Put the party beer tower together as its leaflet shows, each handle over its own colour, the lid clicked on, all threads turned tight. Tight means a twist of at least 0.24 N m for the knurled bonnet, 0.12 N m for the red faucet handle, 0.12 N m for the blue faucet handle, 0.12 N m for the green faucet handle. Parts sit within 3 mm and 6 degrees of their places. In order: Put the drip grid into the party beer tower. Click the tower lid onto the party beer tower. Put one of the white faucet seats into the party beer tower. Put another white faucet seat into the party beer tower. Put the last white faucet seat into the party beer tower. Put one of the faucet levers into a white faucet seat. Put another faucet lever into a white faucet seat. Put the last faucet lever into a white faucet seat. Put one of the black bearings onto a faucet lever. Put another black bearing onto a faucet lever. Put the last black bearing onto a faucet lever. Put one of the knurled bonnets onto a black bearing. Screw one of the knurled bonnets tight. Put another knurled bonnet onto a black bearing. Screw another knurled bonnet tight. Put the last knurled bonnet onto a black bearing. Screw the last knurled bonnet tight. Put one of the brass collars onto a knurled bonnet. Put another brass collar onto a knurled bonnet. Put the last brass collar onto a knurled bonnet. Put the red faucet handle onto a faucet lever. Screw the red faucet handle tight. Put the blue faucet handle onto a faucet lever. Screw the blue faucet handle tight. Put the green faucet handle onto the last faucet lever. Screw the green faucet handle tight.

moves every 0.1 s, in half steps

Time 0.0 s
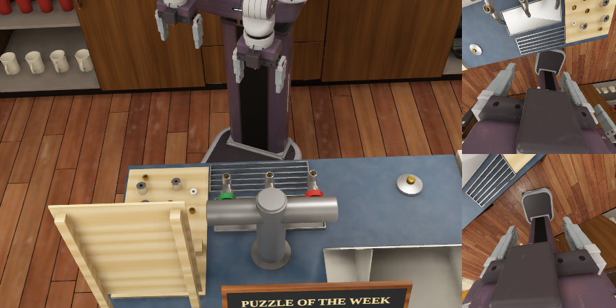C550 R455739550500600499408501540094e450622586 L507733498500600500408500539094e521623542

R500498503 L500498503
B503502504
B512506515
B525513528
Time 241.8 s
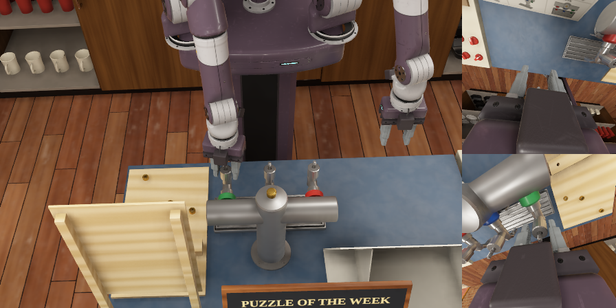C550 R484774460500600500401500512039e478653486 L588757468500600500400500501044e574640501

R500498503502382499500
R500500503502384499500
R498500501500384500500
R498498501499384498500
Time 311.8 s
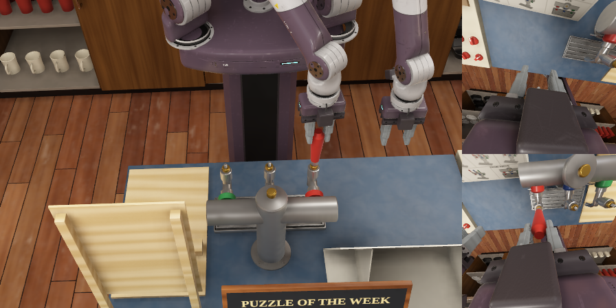C550 R540743460500600500400500500030e501646502 L588757468500600500400500501044e573641502

R497500502498618501500
R497500502498616501500
R497500502498616501500
R497500502497618500500
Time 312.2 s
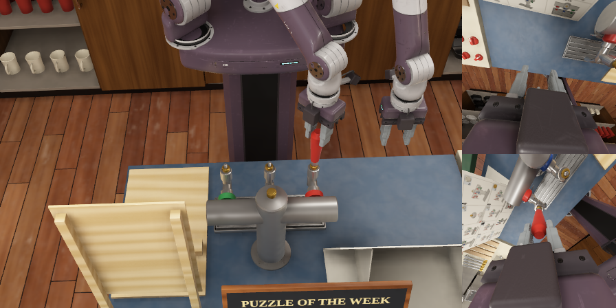C550 R540743460500600500437500577030e501646502 L588757468500600500400500501044e573641502

R497500502497616500500
R497500502498616501500
R498500501498616501500
R498500501497618500500
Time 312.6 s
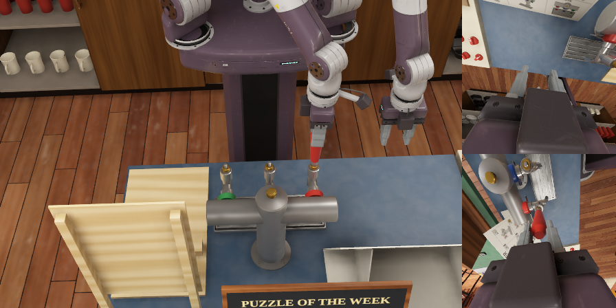C550 R540743460499600500519500598030e501646502 L588757468500600500400500501044e573641502

R497500502497608500500
R496500501497568500500
R497498500497526500512
R498498501498506501500
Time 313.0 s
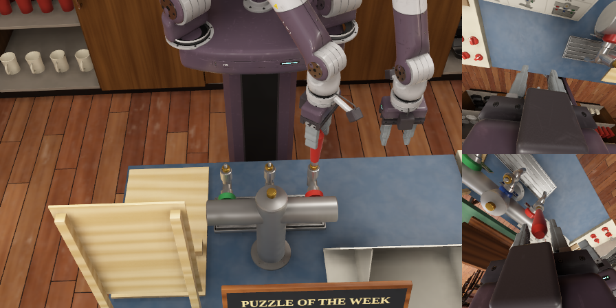C550 R539743460500600500558500581042e500646502 L588757468500600500400500501044e573641502

hold
hold
R497498502500492500500
R497498502500450500500
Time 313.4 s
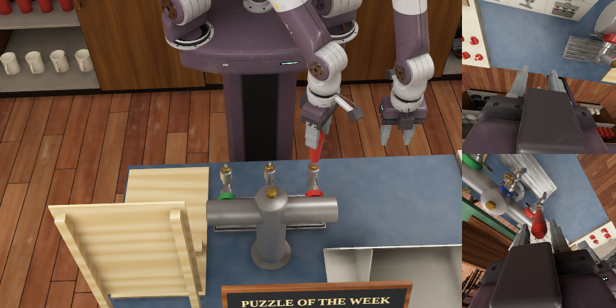C550 R539743460500600500552500585042e501646502 L588757468500600500400500501044e573641502

R498498501500406500500
R498498501502388499500
R497500502502384499500
R497500502502384499500
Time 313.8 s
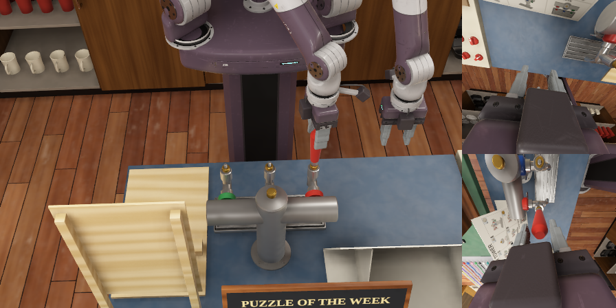C550 R539743460500600500471500596042e501646502 L588757468500600500400500501044e573641502

R497498502502384499500e505494496 Le498500501
R498498501500382500500
R498498501500384500500
R498500504501384502500
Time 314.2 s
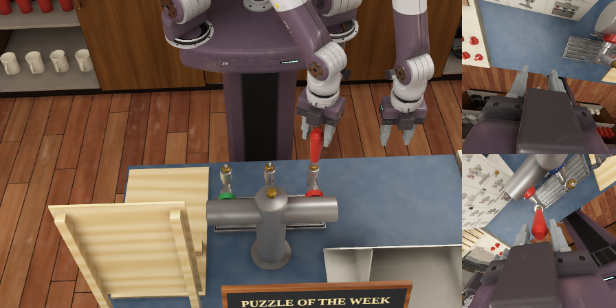C550 R539743460500600499408500538042e501645501 L588757468500600500400500501044e573641502

R497498502503384500500
R497498502503384500500
R498498501502384499500
R498498501500384500500
